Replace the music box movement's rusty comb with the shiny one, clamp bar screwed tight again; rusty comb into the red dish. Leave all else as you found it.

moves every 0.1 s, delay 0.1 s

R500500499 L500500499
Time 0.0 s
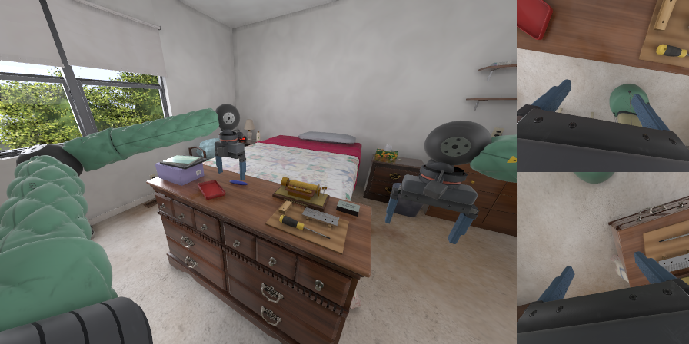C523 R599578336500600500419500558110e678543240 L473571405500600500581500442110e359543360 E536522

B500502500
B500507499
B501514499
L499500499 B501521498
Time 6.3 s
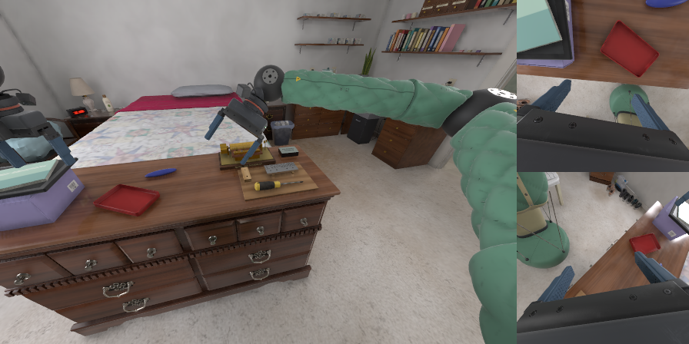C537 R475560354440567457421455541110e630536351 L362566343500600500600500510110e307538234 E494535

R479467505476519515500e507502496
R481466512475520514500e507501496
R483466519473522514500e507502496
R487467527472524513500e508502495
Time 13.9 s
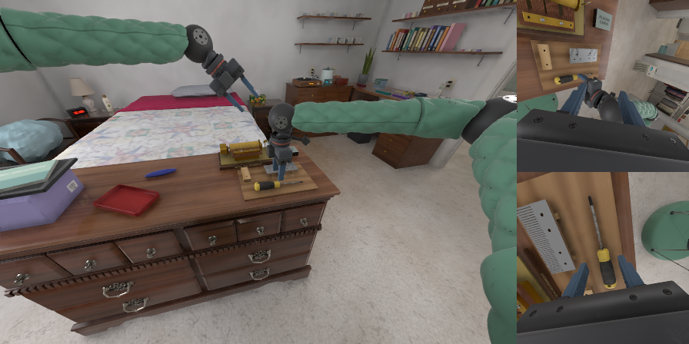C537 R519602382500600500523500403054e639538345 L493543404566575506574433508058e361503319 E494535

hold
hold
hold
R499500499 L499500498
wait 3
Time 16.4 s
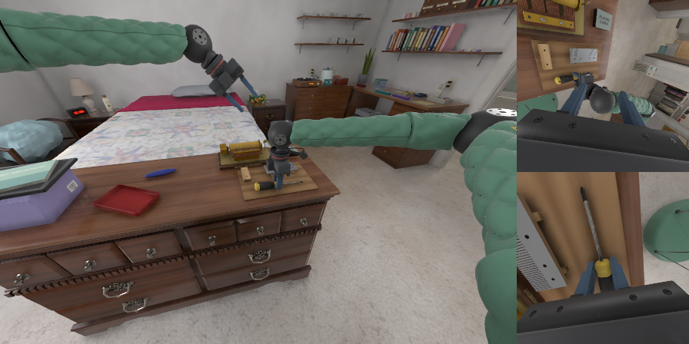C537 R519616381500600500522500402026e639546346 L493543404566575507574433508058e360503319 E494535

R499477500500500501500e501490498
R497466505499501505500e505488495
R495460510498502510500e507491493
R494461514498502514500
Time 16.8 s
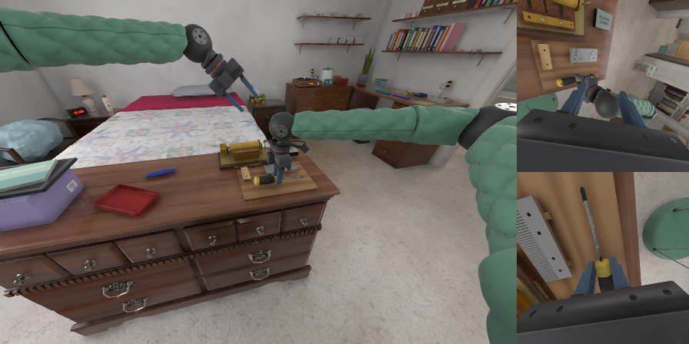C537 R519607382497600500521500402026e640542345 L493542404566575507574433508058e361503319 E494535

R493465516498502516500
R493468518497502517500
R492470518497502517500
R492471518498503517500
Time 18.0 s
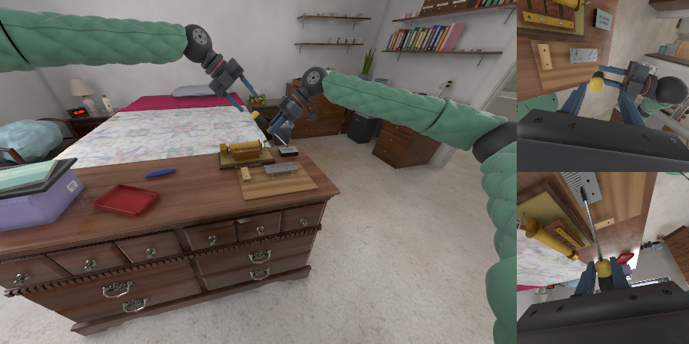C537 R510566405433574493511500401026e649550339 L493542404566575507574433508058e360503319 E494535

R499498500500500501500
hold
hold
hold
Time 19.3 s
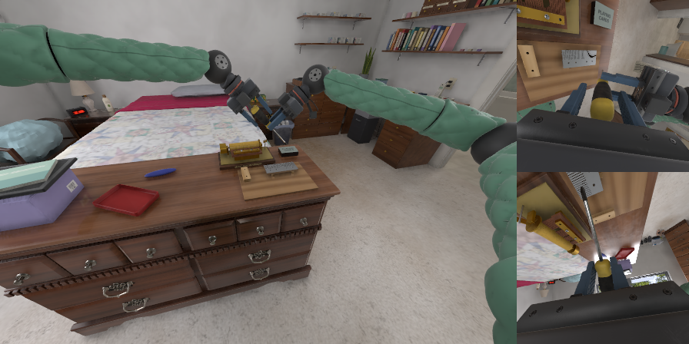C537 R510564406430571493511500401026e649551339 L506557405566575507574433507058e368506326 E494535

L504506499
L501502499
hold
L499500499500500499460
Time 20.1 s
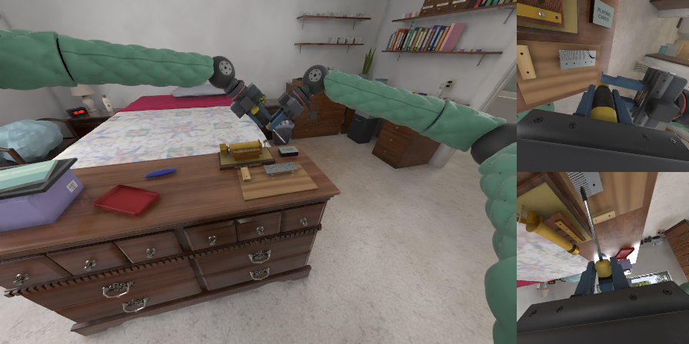C537 R510564406430571493511500401026e649551339 L508560406567574507574433507029e370507328 E494535

hold
R499501499500500500526
hold
hold
hold
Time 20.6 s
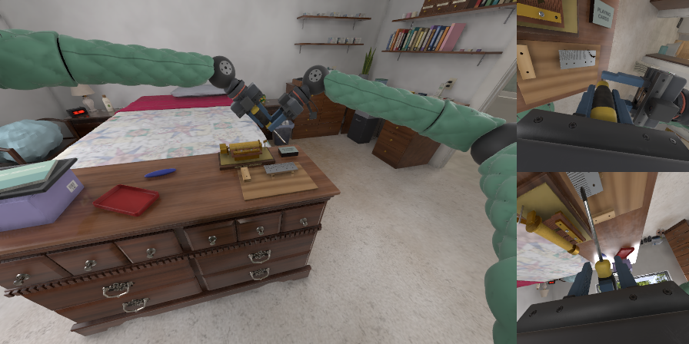C537 R510564406430571493511500401051e649551339 L508560406567574507574433507029e370507328 E494535

R500499499
R504494499 L499500498
R509490500 L499500499500500501500
R512488500 L497499502501502503500
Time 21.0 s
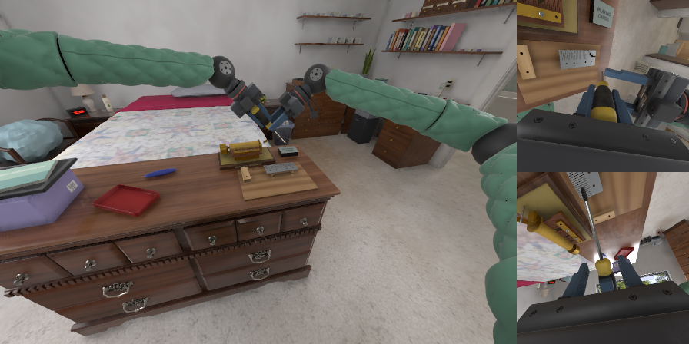C537 R511563406430571493511500401052e649551339 L508560406567574507574433507029e370507328 E494535

R512487500e504496496 L495497505502505506500
R512487500e505495495 L493496508502508509500
R512488500501500500462e505496495 L492495510502510511500
R507492502505499499500 L490495513503511513500
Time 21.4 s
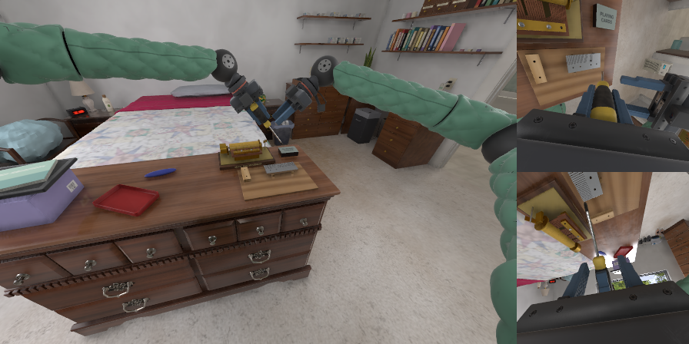C537 R517557407430571493510500401052e652549336 L506558409559581503581441499029e373505329 E494535

R499498503509498498500 L490495513503511513500
R492505503512497498500 L489494513503511513500e525489508
R488510502513497498500 L489494513503511514500
R486513502513497497500 L489494514504511514500
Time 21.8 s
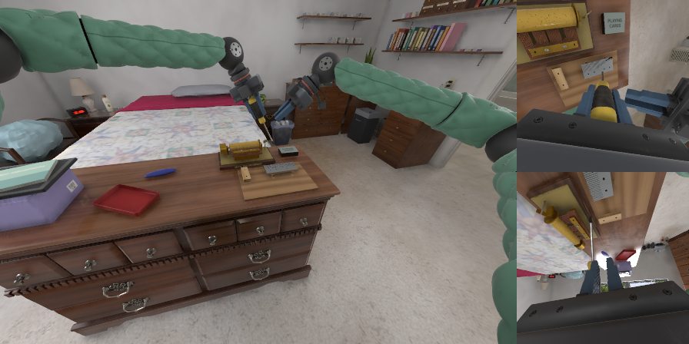C537 R516558408432573501514514402014e652547336 L502556415542591498589458482029e382501332 E494535

R486512502512497497500 L490495514504511513500
R486511502512497497500 L489494514503511513500
R487511502513497498500 L489494513503511513500
R486511502513497498500e495500505 L489494514503511514500e528492506
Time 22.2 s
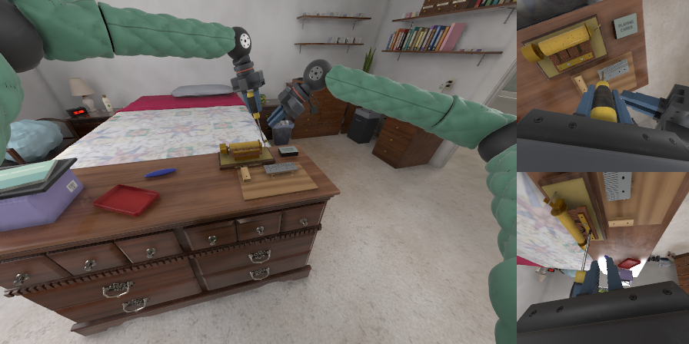C537 R510563410434575511519531407014e650548337 L497554421523597497591478466029e393497335 E494535

R486512502512497497500 L489497514503511514500e528492505
R487511502512497497500 L490507513503510512500e523499507
R486512502513497498500 L491518511503509510500e517505508
R486511503513497498500 L494523506502505506500e509509508
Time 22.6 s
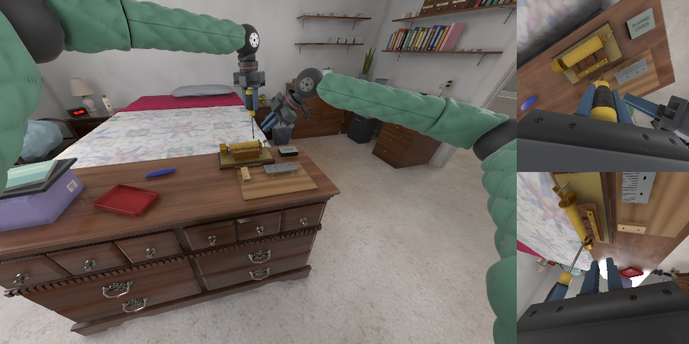C537 R505568411436574522525547415014e648548339 L493555428504600499587496451029e403494337 E494535

R486511502513497497500 L498521501e503510507
R486510502513497497500 L499512499
R486511502512497498500
R486511502512497498500
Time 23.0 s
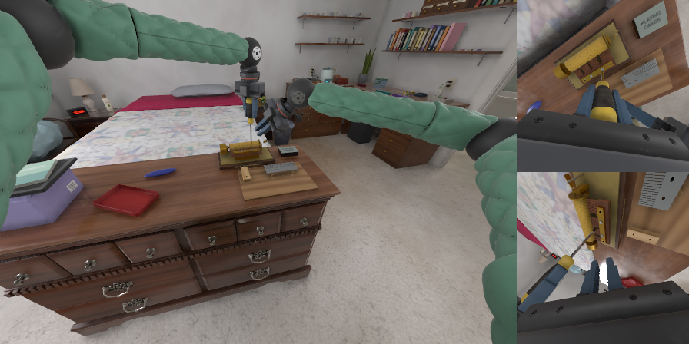C537 R499573412438571533531561427014e646549341 L492562429500600500586500448029e404496339 E494535

R485511502513497497500
R486510502513497497500 L499500499
R486511502512497497500
R486511502512497498500
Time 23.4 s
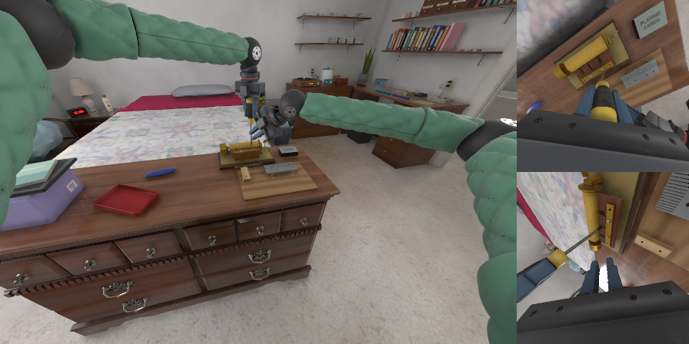C537 R493577414439566543537572441014e643551344 L492562429500600500586500448029e404496339 E494535

R486511502513497498500
R485518502514496497500e492510507
R486524501513497497500e492514507
R490527500508498498500e495517505
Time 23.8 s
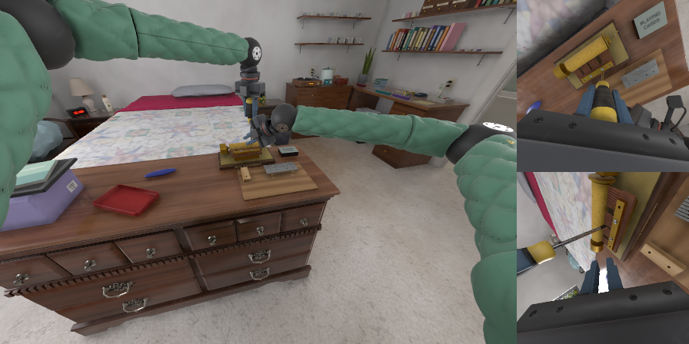C537 R487584415439560552543580458014e640554346 L492562429500600500586500448029e404497339 E494535

R496523500e496515503
R499515500e500510501
Re498505501
hold
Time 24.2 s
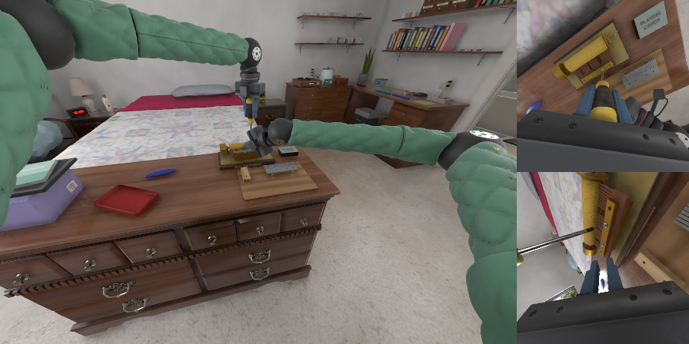C537 R485592415438558554544582462014e639560347 L492562429500600500586500448029e404497339 E494535

hold
L499505499
L499510499500504500500
L498508500500522500500e498513506
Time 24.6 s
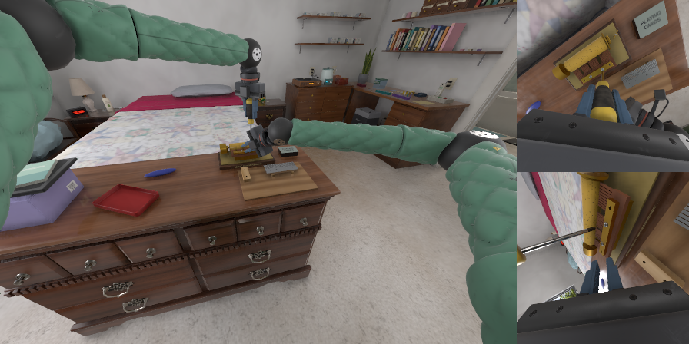C537 R485592416439558554544582462014e638559347 L492564429500600500585500448029e404497339 E494535

L499503500500541500500e496516507
L499501499500550500500e495518508
L499500498500552500500
L499500498500554500500e496518507
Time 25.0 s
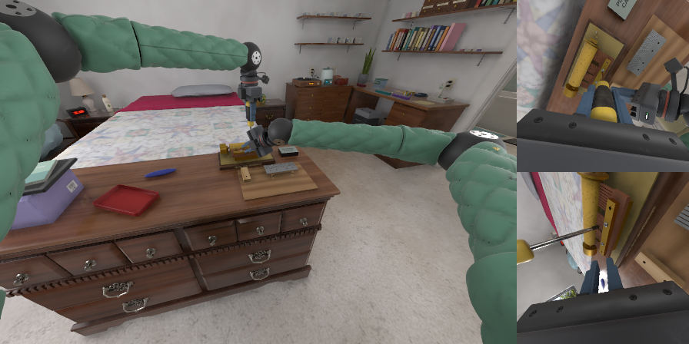C537 R485592416439558554544582462014e639560347 L492565429500600500540500409029e402502341 E494535

L499500499500553500500
L499499498501553500500e497516506
L499500499500553500500e498515505
L499499499500552500500
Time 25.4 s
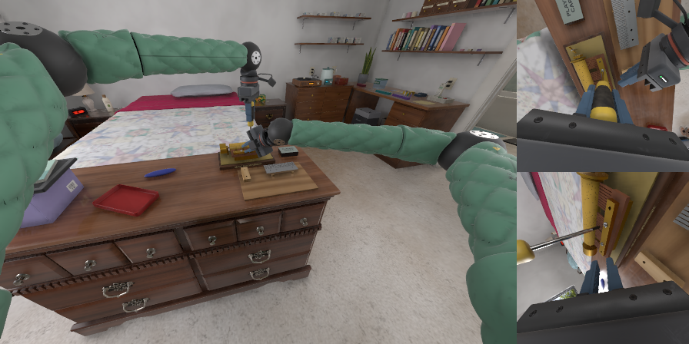C537 R485592415439558554544582462014e639559347 L492565429500600500463500407029e399509343 E494535

L500500499500552500500e499515506
L499500499500553500500
L500500499500553500500e500514505
L499500499500553500500e500513504
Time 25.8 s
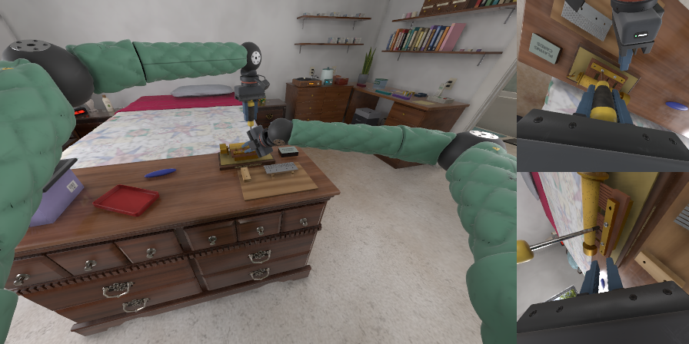C537 R485592415439558554544582462014e639560347 L492565429500600500408500461029e398515345 E494535

L499499499500550500500
L498500500500532499500e500509503
hold
hold
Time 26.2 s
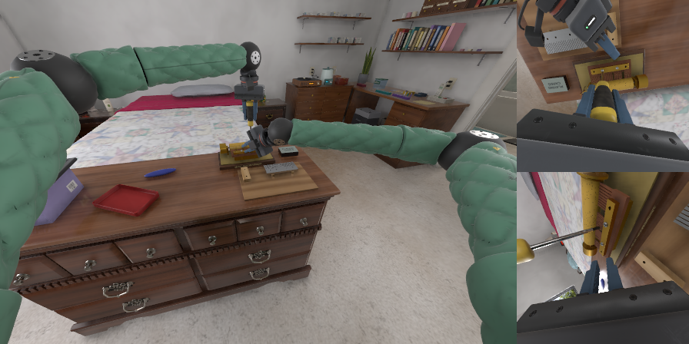C537 R485592415439558554544582462014e639559347 L492565429500600500401500517029e397518346 E494535

hold
L500505499
L500511499
L499512499
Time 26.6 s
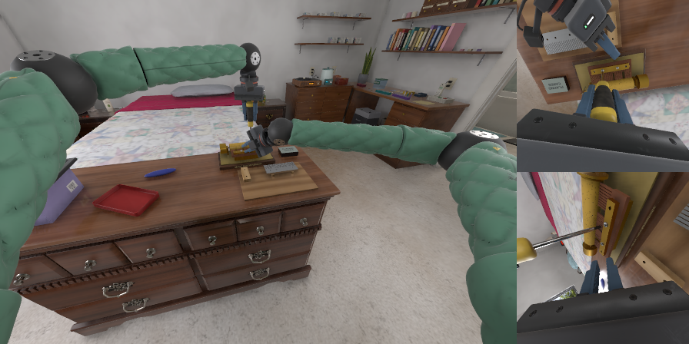C537 R485592415439558554544582462014e639559347 L492567429500600500401500517029e397519346 E494535

L499508499
hold
L499505499
hold
hold
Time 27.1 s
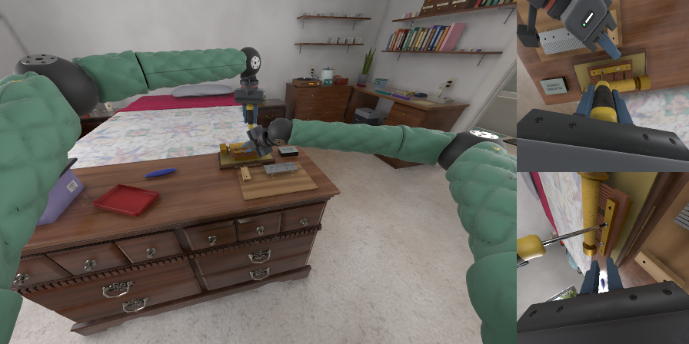C537 R485592416439558554544582462014e639560348 L492568430500600500401500517029e397520347 E494535

L499505498500478500500e503499501
L499505498500455500500e504494500
L499504498500446500500e504492499
L499504499499445500500e506491499
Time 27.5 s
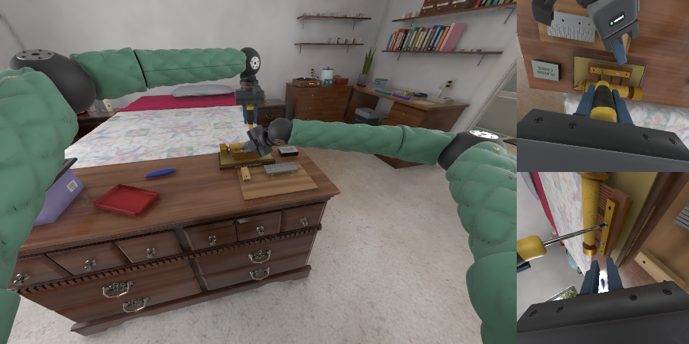C537 R485592416439558554544582462014e639560348 L492569429501600501403501475029e397518346 E494535

L499504499499446500500e506491499
L501504498500445501500e507491499
L501504498500444501500e507491499
L500504498500446500500e506490498
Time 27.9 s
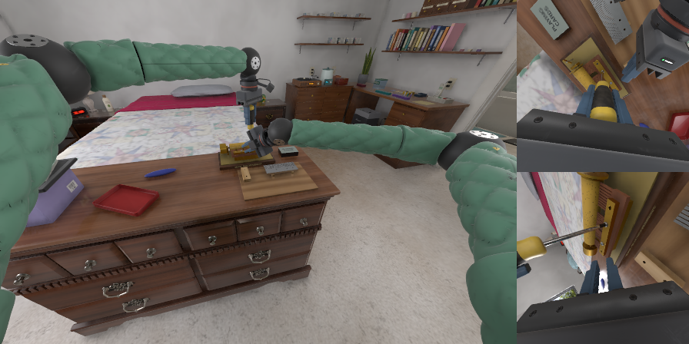C537 R485592416439558554544582462014e639560348 L492569429500600500452500412029e398513345 E494535

L500504499500445500500e507490498
L500504498500444500500e508489498
L500504498500444500500e509489499
L500504499500445500500e509489498
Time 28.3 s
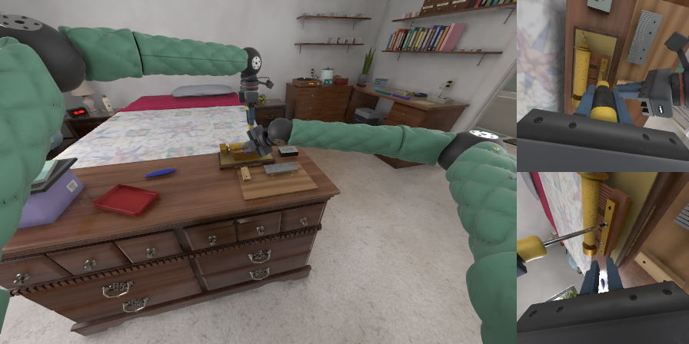C537 R485592416439558554544582462014e638560348 L492569429500600501530501405029e400507343 E494535

L500504500499445500500e511489498
L500504499500445500500e510488497
L499504499500445500500e510487496
L499504499500446500500e512486496
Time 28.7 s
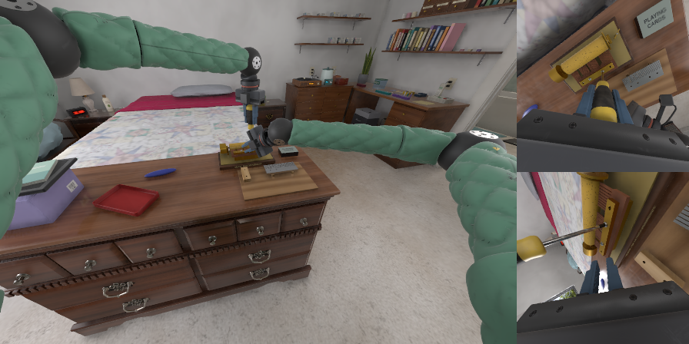C537 R485592416439558554544582462014e638560348 L492569429500600500590500457029e403500341 E494535

L499504499500445500500e513486497
L500504499500445501500e514486496
L499504498500445500500e516486497
L499504498500446500500e516485495
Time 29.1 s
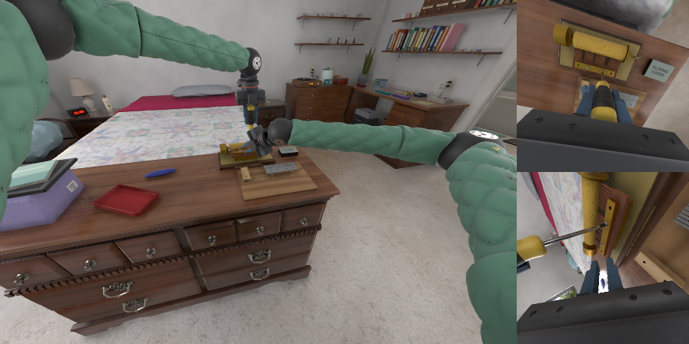C537 R485592416439558554544582462014e639560348 L492569429500600500593500537029e408493338 E494535

L499504500499446500500e518487496
L500504500499445501500e521487496
L500504498500445501500e521486495
L499504498500449500500e520486495
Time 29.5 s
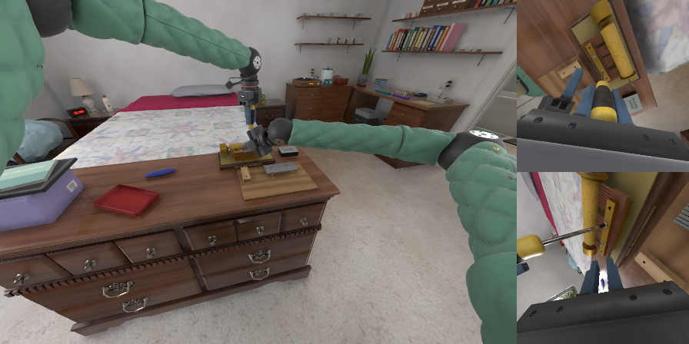C537 R485592416439558554544582462014e638560348 L492568430500600500538500593029e414485335 E494535

L499504498500468500500
L498504499499487500500
hold
L499504499
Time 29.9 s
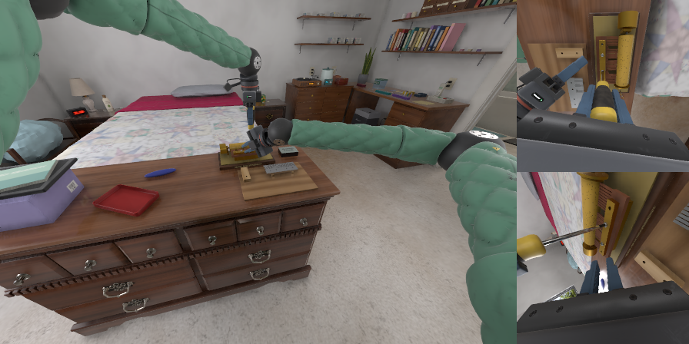C537 R485592416439558554544582462014e638560348 L492569430501600500500500600029e419480332 E494535

L500504498500501501500
L500500498500503501500
L499496498500505500500e495509506
L499495498500504500500e494510506
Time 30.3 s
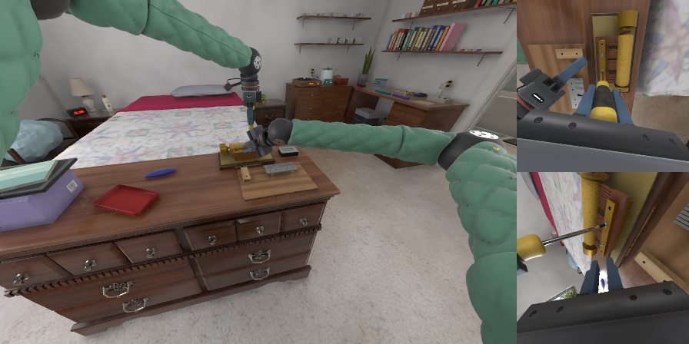C537 R485592416439558554544582462014e638560347 L492568430500600500503500600029e419480332 E494535

L499497498500505500500e494511507
L500499498500523500500e481527515
L499500499500542500500
L497501500500551499500
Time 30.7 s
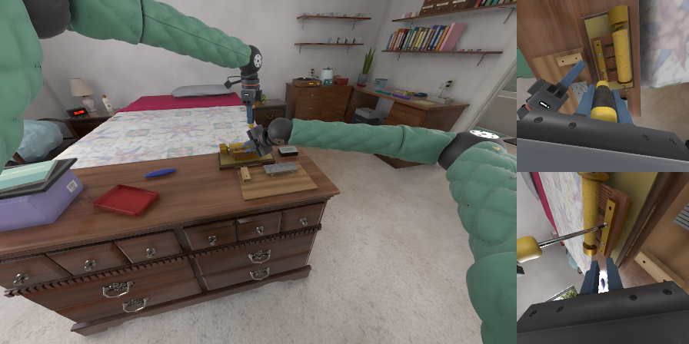C537 R485592416439558554544582462014e638559348 L492567429500600500527500596029e413485335 E494535

L500499498500554500500e488524512
L500499498500553500500
L500500499500553500500e493520509
L499501499500553500500
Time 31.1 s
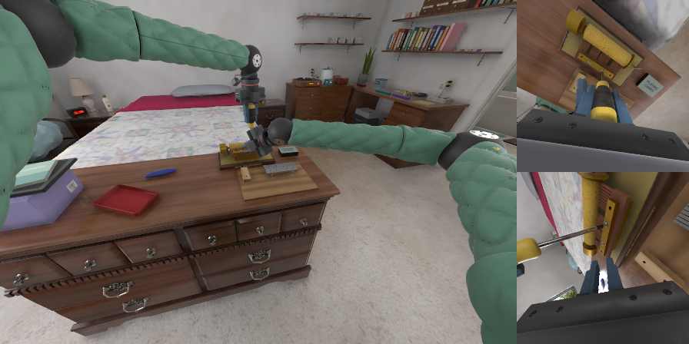C537 R485592415439558554544582462014e639559347 L492567429500600500592500538029e404497340 E494535

L500500499500553500500e495518508
L499500498500553500500
L499499499500553500500e495518507
L498501498500554500500e496518507
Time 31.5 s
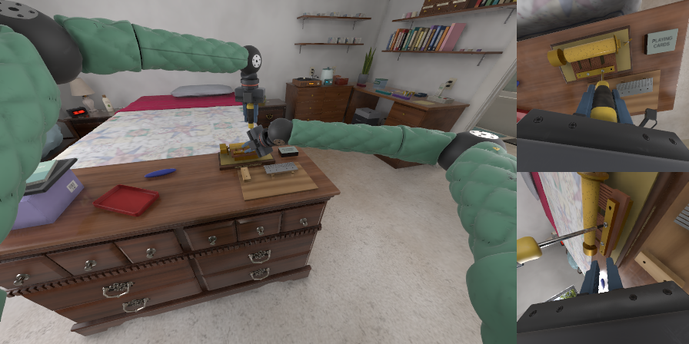C537 R485592416439558554544582462014e638560347 L492567429500600500596500470029e402503341 E494535

L499500499500554500500
L499500499500553500500e497517506
L499500499500553500500
L499500499500553500500e498515505
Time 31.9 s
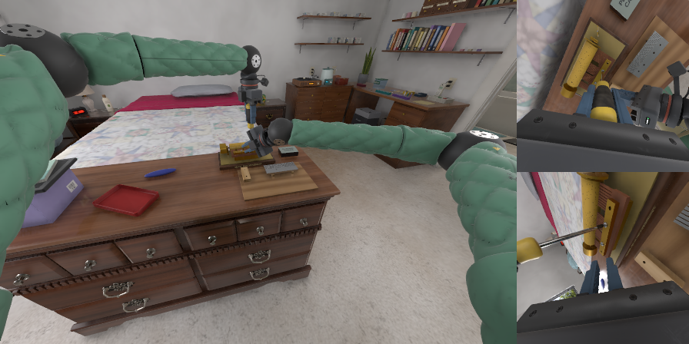C537 R485592415439558554544582462014e639560347 L492567429500600500545500411029e399509344 E494535

L499500499500554500500
L500499499500553500500e500514505
L499500499500553500500
L499500498501552500500e499512504
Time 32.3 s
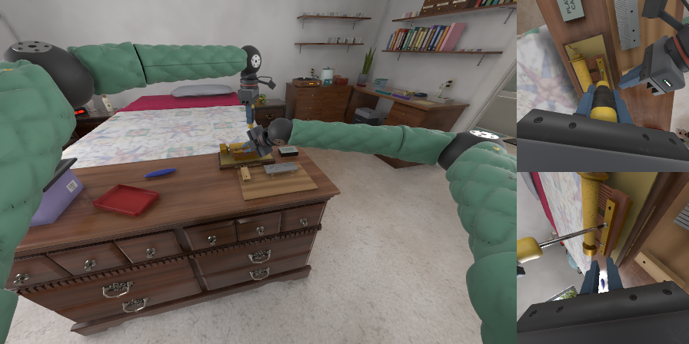C537 R485592415439558554544582462014e639559347 L492567429500600500466500406029e398515345 E494535

L500501499500553500500
L500499499500553500500e501514505
L499500500500554499500e500512504
L498500500500553499500
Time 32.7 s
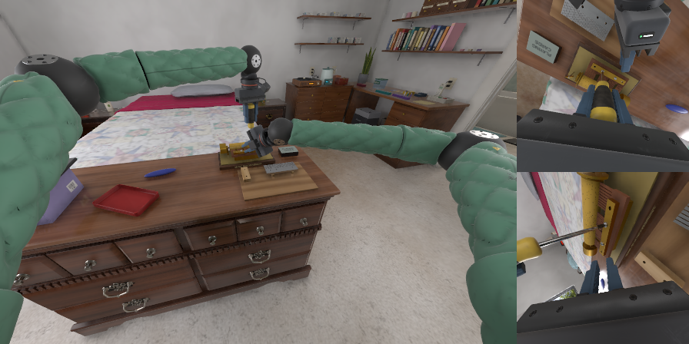C537 R485592415439558554544582462014e639559347 L492567429500600500409500459029e397520347 E494535

L499500499500549500500e501510503
L499504498501531500500
L499507498
L499506499
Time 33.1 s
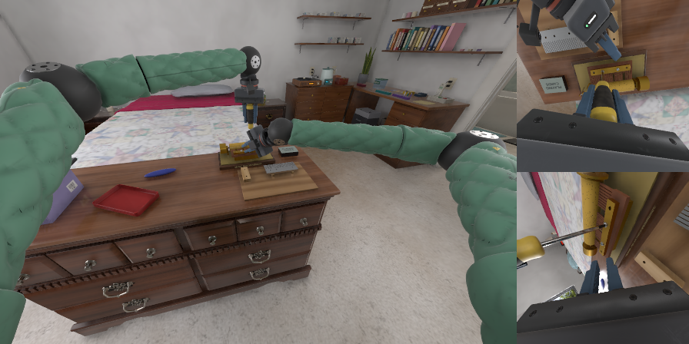C537 R485592415439558554544582462014e638559347 L492568429500600501401500515029e396523348 E494535

L500504499499496500500
L500505499499478500500
L500505499499457500500e503498500
L500505498500447500500e503493499
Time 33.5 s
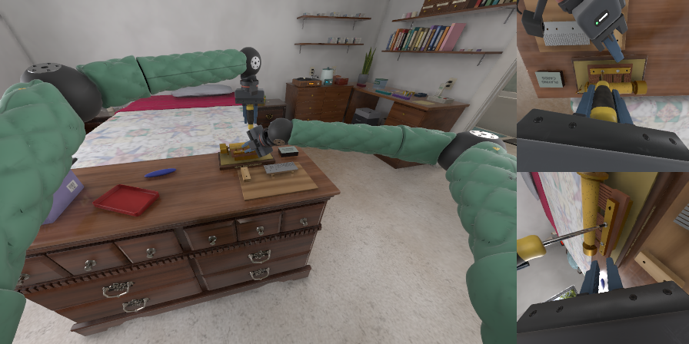C537 R485592416439558554544582462014e639560348 L492569429500600500400500494029e396524348 E494535

L500505498500445500500e503493499
L499505498500446499500e503493499
L499505499499445499500e504493499
L500505500499445500500e505493499
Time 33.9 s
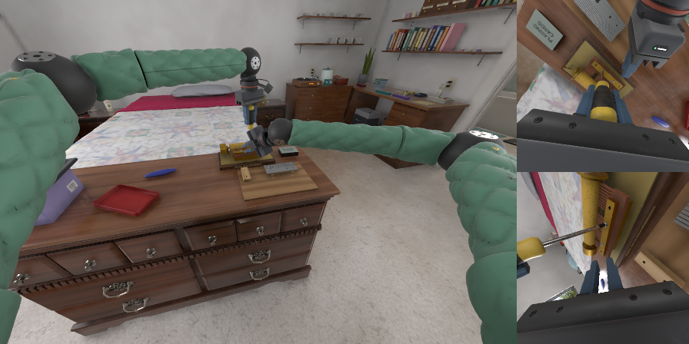C537 R485592416439558554544582462014e639560348 L492568429500600500435501424029e397519347 E494535

L500505498500444500500e505492499
L500505499500444500500e504492498
L500505499500444500500e505493499
L500505499500445500500e506491499
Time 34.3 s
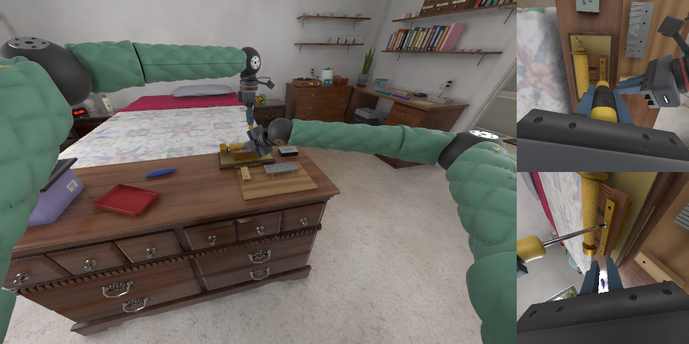C537 R485592416439558554544582462014e639560348 L492568429501600500512500401029e398514345 E494535

L499505499500445500500e507489498
L499505499500444500500e507489498
L500505499500445501500e509489498
L500505499500445501500e509489498
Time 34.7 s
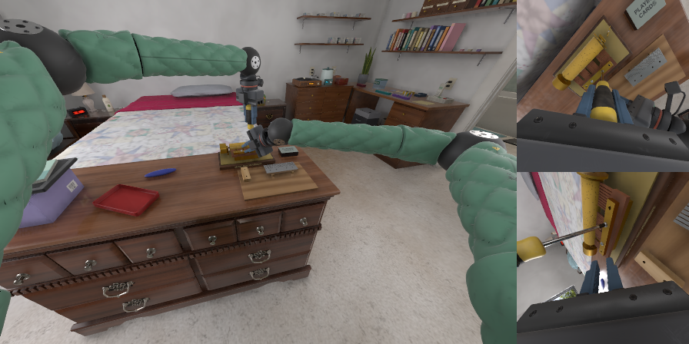C537 R485592416439558554544582462014e638560348 L492568429501600500580499440029e399508343 E494535

L500505499500445501500e509489498
L499505499500444500500e510488498
L499505499500444500500e511487497
L499505498500444500500e512487497
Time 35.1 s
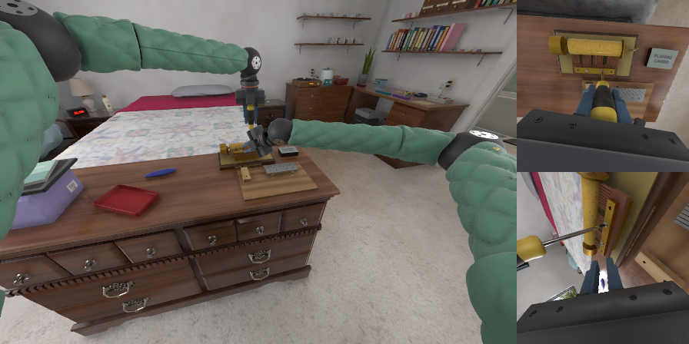C537 R485592416439558554544582462014e638559348 L492568429501600500598499517029e402502341 E494535

L500505500499446501500e513487497
L499505499499446500500e514487498
L499505498500444500500e514486496
L500505498500444501500e515487496
